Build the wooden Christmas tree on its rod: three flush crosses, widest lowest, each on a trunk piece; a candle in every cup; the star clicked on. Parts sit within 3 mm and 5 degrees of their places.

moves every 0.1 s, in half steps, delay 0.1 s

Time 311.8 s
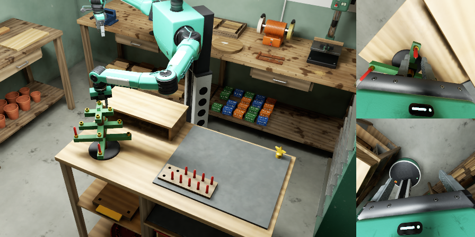C538 R382740772501600500458501591110e394698864 L406775626500600500597500525028e494716597

L503394500e496454502
L506394499e499460502
L516398490500502500500e511464499
L531408474500504500500e528468494
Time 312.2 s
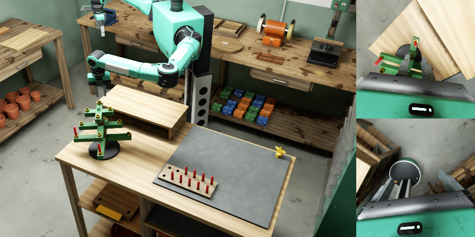C538 R382740772501600500458501591110e394698864 L408753624500600499597500524028e496707597

L551434456501504498500e544482489
L566470440501504498500e567498484
L576504430500504500500e577508484
L576526430500506500500
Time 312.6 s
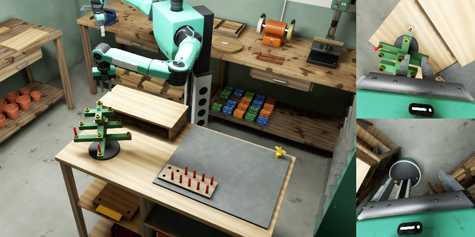C538 R382740772501600500458501591110e394698864 L422749611500600500598500521028e511705594

L575536432500506500500
L574540433500506500500
L572540435
L574540436498504499500
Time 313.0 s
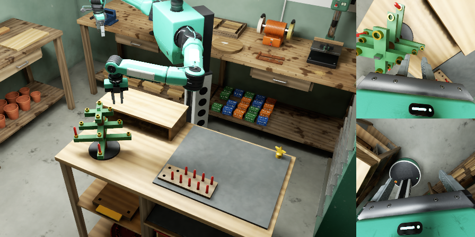C538 R382740772501600500458501591110e394698864 L436757598500600500599500517028e529710592

L575540435498506499500
L574540433500506500500
L572538435500504500500
L574540436500504500500
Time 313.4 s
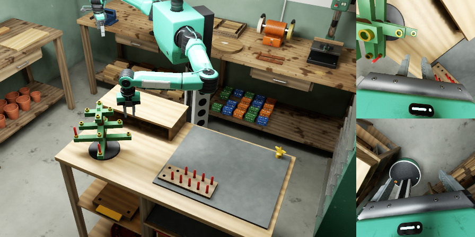C538 R382740772501600500458501591110e394698864 L454767581500600500599500513028e545714594

L575540435498506499500
L574538433497506500500
L572538435499504502500
L572540435500504500500
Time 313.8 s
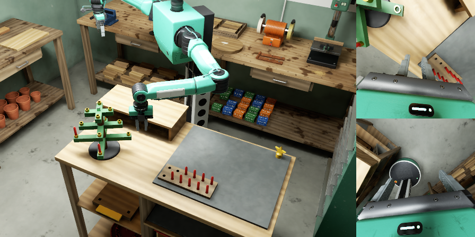C538 R382740772501600500458501591110e394698864 L470776567500600500600500509028e557715597

L572540435500506500500
L572538435
L574538436497504500500
L574538436497506500500
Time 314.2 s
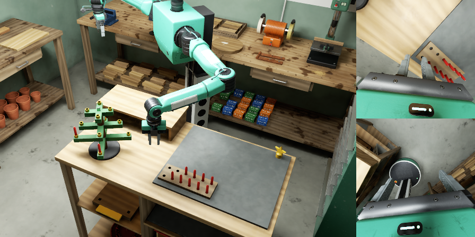C538 R382740772501600500458501591110e394698864 L486785552500600500600500505028e564715600

L575538435498506499500
L572540435498504499500
L563544443500504500500
L549552458
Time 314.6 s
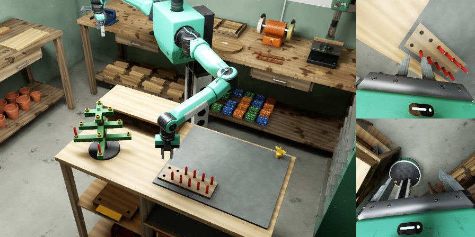C538 R382739772501600500458501591110e394698864 L499794540500600501600500501028e566715600

L530554475497502500500
L512550492
L504534501
L500514503
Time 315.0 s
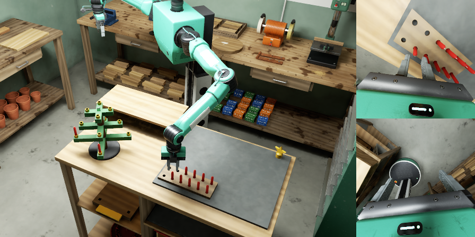C538 R382740772501600500458501591110e394698864 L503805536500600500600500500028e563716599

L500500503500500500500
hold
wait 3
L498498506
hold
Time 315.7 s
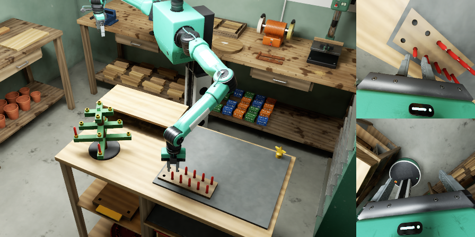C538 R382740772501600500458501591110e394698864 L503805536500600500600500500028e563716599

hold
hold
L503514502
L503532502
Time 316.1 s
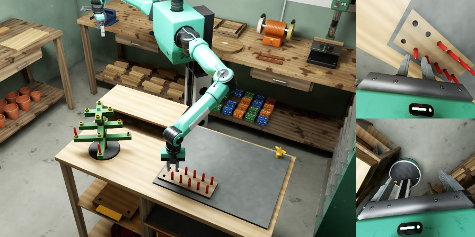C538 R382739772501600500458501591110e394698864 L503806536500600500600500500028e562716599

L500540503
L502538501
L502530501
L500522503
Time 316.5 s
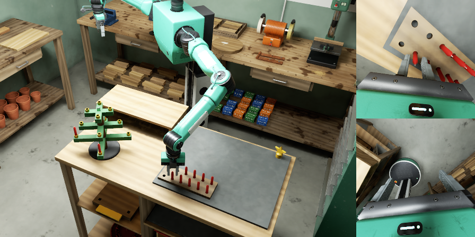C538 R382740772501600500458501591110e394698864 L503815536500600500600500500028e559718598

L502512504
hold
hold
L502496501
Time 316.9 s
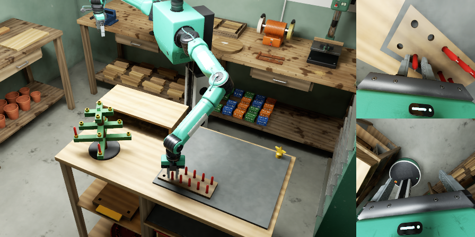C538 R382740772501600500458501591110e394698864 L503817536500600500600500500028e558719598

L502496501500500500472
hold
hold
hold
L500492503
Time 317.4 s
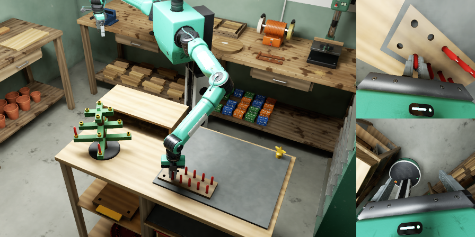C538 R382740772501600500458501591110e394698864 L503817536500600500600500500011e558719598

L500470503
L500444503
L497424507500502500500
L489420517500508500500
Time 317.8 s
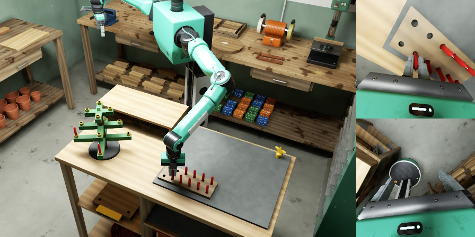C538 R382740772501600500458501591110e394698864 L503807537500600500600500500011e562716599

L471432533500520500500
L454452548500530500500
L445470556500534500500
L444480560500536500500
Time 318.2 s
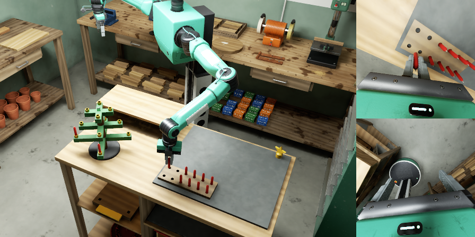C538 R382740772501600500458501591110e394698864 L494796545500600500598500480011e565715600

L443484562500538500500
L443484562502538501500
L444484560502536501500
L444484560500536500500
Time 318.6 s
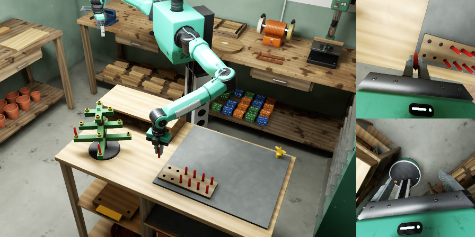C538 R382740772501600500458501591110e394698864 L481793558500600500589500454011e562716599

L444484560500538500500
L443484559500538500500
L443484559500536500500
L444484560500536500500
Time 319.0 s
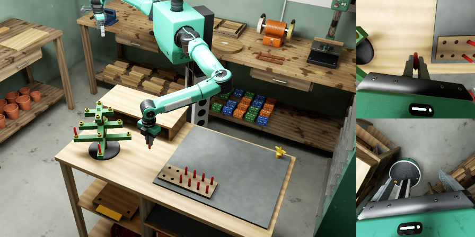C538 R382740772501600500458501591110e394698864 L468790571500600500572500431011e556717597

L444484560500538500500e457502486
L444484560500538500500e454500487
L444484560502536501500
L444486560502536501500
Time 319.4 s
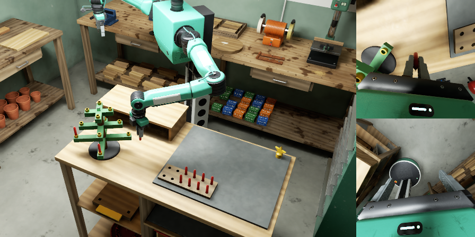C538 R382740772501600500458501591110e394698864 L457787582500600500552500415011e547718595

L445484559500536500500
L449486554500534500500
L462502541500524500500
L479518527500514500500
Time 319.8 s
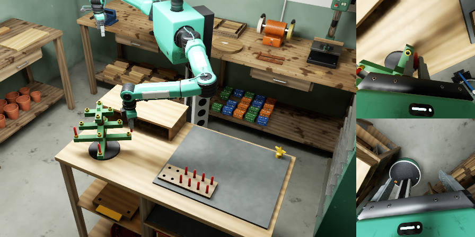C538 R382740772501600500458501591110e394698864 L445785593500600500529500404011e537719593

L493516512
hold
hold
L502498501500502500500
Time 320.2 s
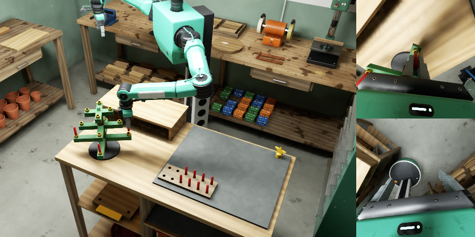C538 R382740772501600500458501591110e394698864 L444788595500600500525500403011e536720593

hold
hold
hold
hold
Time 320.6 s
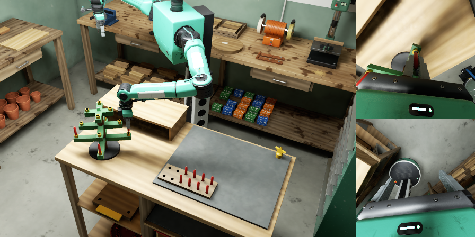C538 R382740772501600500458501591110e394698864 L443788595500600500524500403011e536720593

hold
L504498501
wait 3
L499506502
L497514500
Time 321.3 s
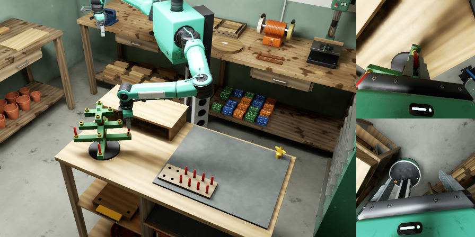C538 R382740772501600500458501591110e394698864 L444788595500600500524500403011e536720593

L497520500499500502500
L499520502
L502520501
L503518502
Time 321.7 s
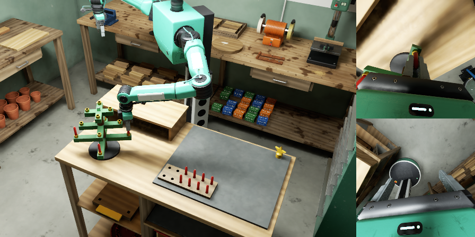C538 R382740772501600500458501591110e394698864 L443793595500600500524500403011e535721593

L503510502
hold
hold
L502498501500498500517
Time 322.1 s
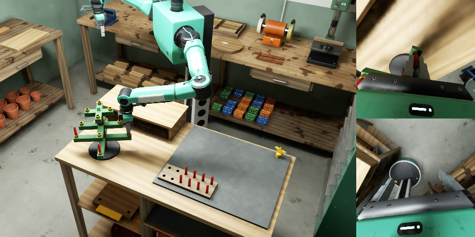C538 R382740772501600500458501591110e394698864 L443795595500600500524500403011e535722593

hold
L502498501500500500500
hold
L502494501
